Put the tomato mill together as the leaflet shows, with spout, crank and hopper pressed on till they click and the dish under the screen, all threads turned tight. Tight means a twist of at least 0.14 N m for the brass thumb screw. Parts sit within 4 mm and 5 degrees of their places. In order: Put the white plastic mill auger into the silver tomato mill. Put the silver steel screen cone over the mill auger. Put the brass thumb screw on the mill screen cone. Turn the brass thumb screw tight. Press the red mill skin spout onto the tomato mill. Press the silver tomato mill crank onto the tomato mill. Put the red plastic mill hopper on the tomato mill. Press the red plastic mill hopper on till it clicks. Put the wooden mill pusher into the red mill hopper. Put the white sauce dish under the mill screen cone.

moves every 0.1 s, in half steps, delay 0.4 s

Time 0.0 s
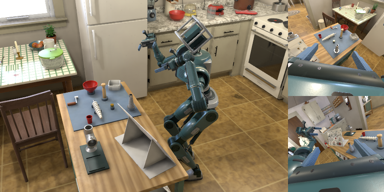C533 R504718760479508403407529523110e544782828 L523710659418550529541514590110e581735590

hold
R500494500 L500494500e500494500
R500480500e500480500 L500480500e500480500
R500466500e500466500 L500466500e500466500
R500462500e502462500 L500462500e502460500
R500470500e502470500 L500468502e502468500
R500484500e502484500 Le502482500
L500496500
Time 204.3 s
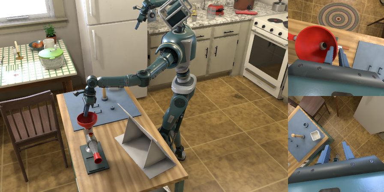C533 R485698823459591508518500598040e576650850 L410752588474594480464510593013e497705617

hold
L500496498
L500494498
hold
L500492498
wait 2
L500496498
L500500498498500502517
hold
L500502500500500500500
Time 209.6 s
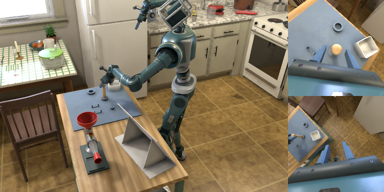C533 R485698823459591508518500598040e575650850 L420777718455582535562500579060e484724634

L500498500502500500460
L500498500502500500460
L500500500500500500460
L500500500500500500460
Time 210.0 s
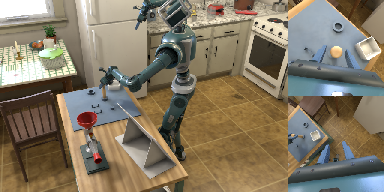C533 R485698823459591508518500598040e575650850 L419780718455582535562500579060e483726636

L500500500500500500460
hold
hold
hold
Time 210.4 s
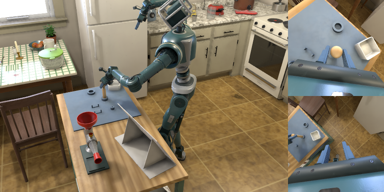C533 R485698823459591508518500598040e575650850 L419780719455582536562500579036e483726636

L499468496500498500500
L497436486500494500500
L494420452498480500500
L490418418498466500500
L489416402498458500500
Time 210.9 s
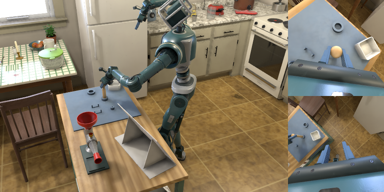C533 R485698823459591508518500598040e575650850 L419779718455582535562500579032e483726636

L488418400498456500500
L490420400498456500500
L490420398498456498500
L491424395498456498500
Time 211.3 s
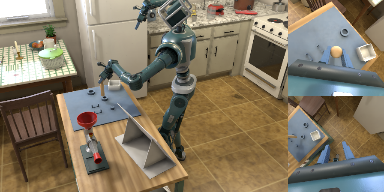C533 R485698823459591508518500598040e575650850 L417761706449582526546501589032e485719630

L493426393498456500500
L494430389498456500500
L496434386498456500500
L499438384498456502500
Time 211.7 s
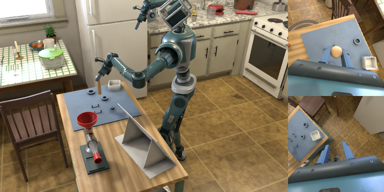C533 R485698823459591508518500598040e575650850 L415743683443582507514502599032e491710622

L501442381498454502500
L501448381498454500500
L501448381498456500500
L502452377498456502500
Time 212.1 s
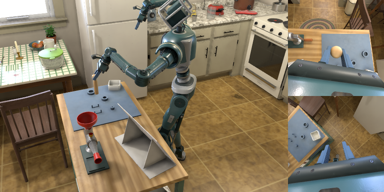C533 R485698823459591508518500598040e575650850 L414728659444582487481503598032e496704617

L504456376498454502500
L502462377500456502500e500490498
L499468375500456502500e494492501
L499482373500456502500e487496505
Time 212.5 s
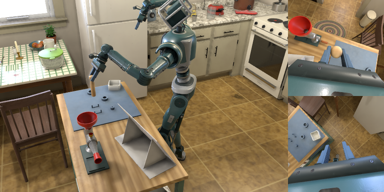C533 R484698823459591508518500598040e575650850 L415716632451581468449503586032e500701614

L497494376500458502500e480500511
L493508377500460502500e474498514
L490518381500462502500
L492518408500472500500
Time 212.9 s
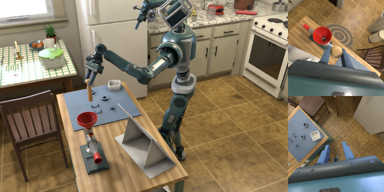C533 R485699823459591508518500598040e575650850 L416709601466581453420501561032e500699615

L495512440498482500500
L496506472498492500500
L498500492
L498500500
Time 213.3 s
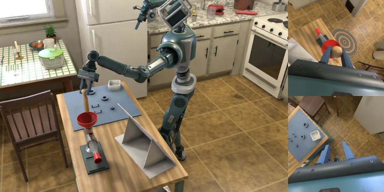C533 R485698823459591508518500598040e575650850 L415712578478582448408500538032e495698618

hold
hold
hold
hold
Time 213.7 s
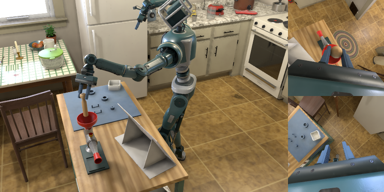C533 R485698823459591508518500598040e575650850 L415713573481582446406500533032e491697621

L505514505500498500500
L508530508
L507544505500498498500
L503556503
L500568502
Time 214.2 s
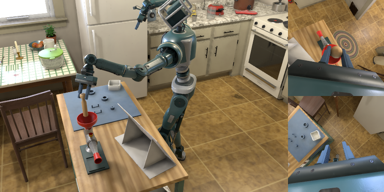C533 R485698823459591508518500598040e575650850 L414713573481582446406500533032e491697621

L498572500
L500562500
L500548500502500500500
L500542502
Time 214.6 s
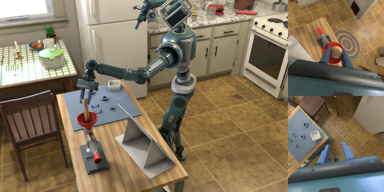C533 R485698823459591508518500598040e575650850 L416724574483582445405501532032e495700618

L503546503502500498500
L502544502
L502538502502500498500
L502528502
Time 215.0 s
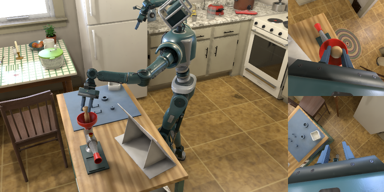C533 R485698823459591508518500598040e575650850 L415737574483582446405501532032e498703616

L502522502
L502518502
hold
hold
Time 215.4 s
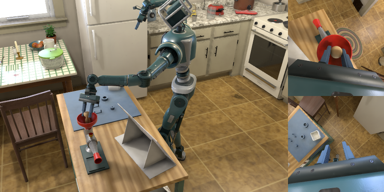C533 R485698823459591508518500598040e575650850 L416745574484582446405502532032e499705616

L500510500
L502502500501500496524
L502500500
L502500502502500498500
L500498502
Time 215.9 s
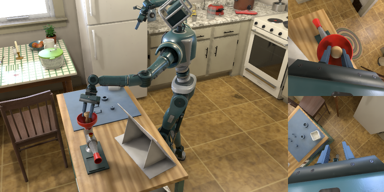C533 R485699823459591508518500598040e575650850 L416745574483582446405501532032e499705615

hold
hold
L500496502
L505474515
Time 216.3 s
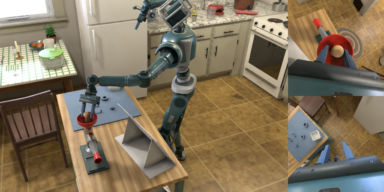C533 R485698823459591508518500598040e575650850 L416746574484583446405502532051e499705615

L510456535500502500500
L516466562500506500500
L517488586502512498500
L518510602502518498500
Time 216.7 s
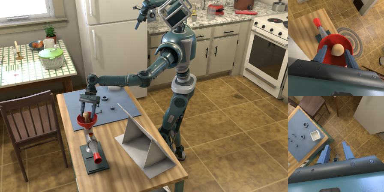C533 R485698823459591508518500598040e575650850 L416745575484583446405502532056e499705615

L518526613503522497500
L519534617503524495500
L519534617503522495500
L520536619503522497500
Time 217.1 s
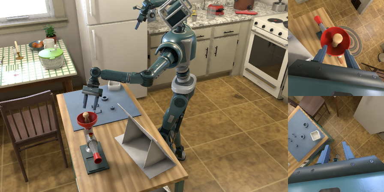C533 R485698823459591508518500598040e575650850 L419739587481583447407502536056e503702613

L520534619503524497500
L520534619503524497500
L517532617503522497540
L520532619503524497540e464520522
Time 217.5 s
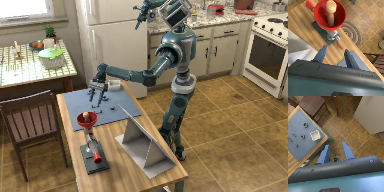C533 R485698823459591508518500598040e575650850 L423744612475584452415504552056e506701611

L520532619503524497540
L520530619503522497540
L519532617503522497533
L519532617502524498500
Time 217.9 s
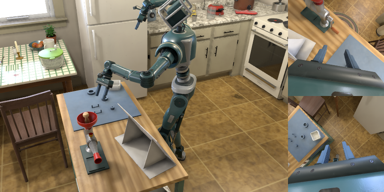C533 R485698823459591508518500598040e575650850 L427752638468585459425504566059e503705613

L519532617502524498500
L520532619503524497500
L519530617503522497500
L519530617503522497500
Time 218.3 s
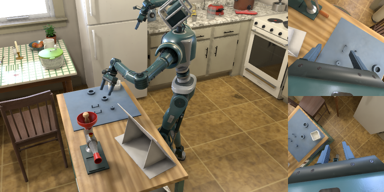C533 R485698823459591508518500598040e575650850 L431759664463587467438504578095e493712620

L519532617502524498500
L520532619502524498500e463530582
L520530619503522497500
L520530619504524499500e471520584
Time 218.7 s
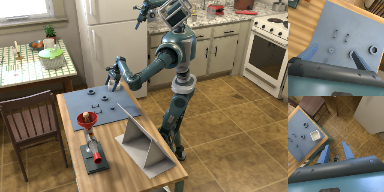C533 R485698823459591508518500598040e575650850 L436766690460588475453503588110e483721634

L522532618504524499500e472506586
L519530617503524497500e478506589
L521528616503522497500e489514590
L522530618502524498500
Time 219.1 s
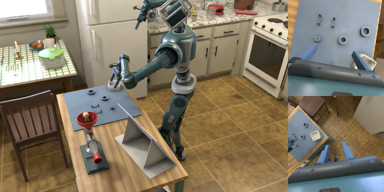C533 R485698823459591508518500598040e575650850 L440773716458589483469503595110e475729652

L520530612502522500500
L515524589504518499500
L512514557502512498500
L506506525502506500500
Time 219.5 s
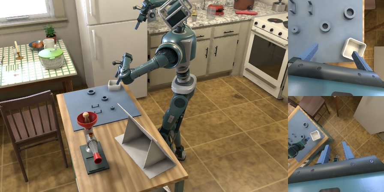C533 R485698823459591508518500598040e575650850 L445780742457590493486501599110e470731672

L502502508
hold
hold
hold
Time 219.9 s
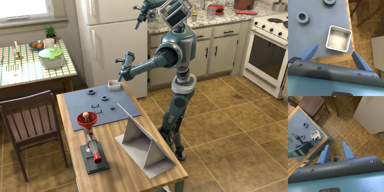C533 R485698823459591508518500598040e575650850 L448785762458591499499501600110e471734687

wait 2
L496516499
L490534500
L486550501
L482560502
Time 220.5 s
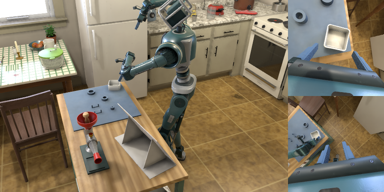C533 R485698823459591508518500598040e575650850 L448785763458591500500500600110e471734688

L480558500
L480548500
L482536500
L488526501
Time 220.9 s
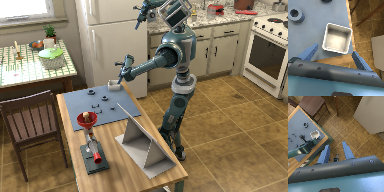C533 R485698823459591508518500598040e575650850 L446793763458591500500500600110e473736688

L494512501
L498504500
hold
hold
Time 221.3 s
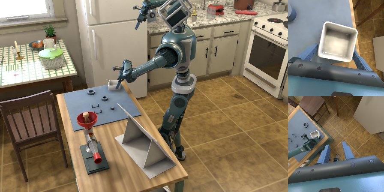C533 R485698823459591508518500598040e575650850 L442803763458591500500500600110e475739690

L500500500500500500460
L500500500500500500460
L500500500500500500460
L500498500500500500460
L500498500500500500490
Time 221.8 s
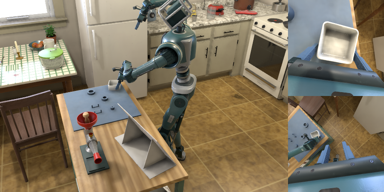C533 R485698823459591508518500598040e575650850 L441805763457591500500500600110e475740690

L500500500500500500490
L500500500500500500490
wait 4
L500464500
L500426500
L500402500
L500396498
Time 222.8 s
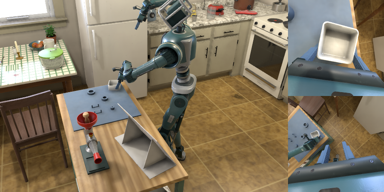C533 R485698823459591508518500598040e575650850 L441805763457591500500500600098e475740690

L500392500
L500390500
L500390500
L500392500
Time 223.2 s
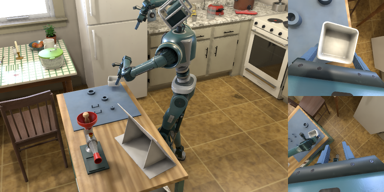C533 R485698823459591508518500598040e575650850 L441791763458591500500500600098e472735688

L500392500e479432509
L500392498e479416505
L500392498e482404504
L502396500498500500500e488392503
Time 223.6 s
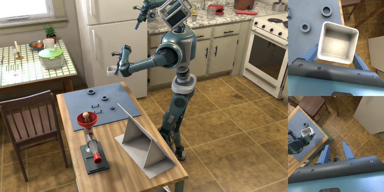C533 R485698823459591508518500598040e575650850 L441767763458591500500500600098e468725688

L500392498e496386501
L500398500e504396501
L500418500e508420498
L502448500e508450498
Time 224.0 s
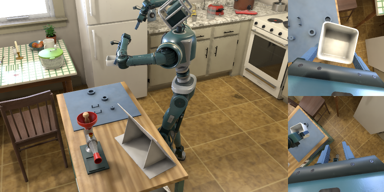C533 R485698823459591508518500598040e575650850 L441744763458591500500500600098e464708689

L500476500e504476501
L498492500
hold
L500500500
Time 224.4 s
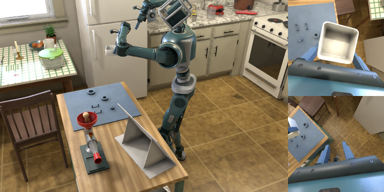C533 R485698823459591508518500598040e575650850 L442721763458591500500500600098e464684689

hold
B498501499
B494503497
B489505494
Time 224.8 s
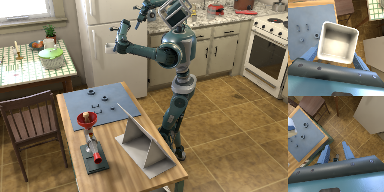C533 R485698823459591508518500598040e575650850 L441719763458591500500500600098e464683689

B484507492
B480509490
B476511487
B471513485
B467514483
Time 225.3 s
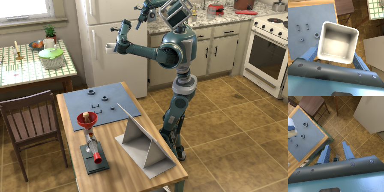C533 R487699822459591508519500598040e579650848 L443720762458591500501500600098e466684688

B464516481
B460518479
B457520477
B453522475
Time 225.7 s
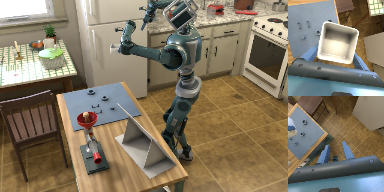C533 R499699817459591510523500597040e591650840 L453720759458591502505500600098e473684685

B450523474
B447525472
B445526471
B443527470
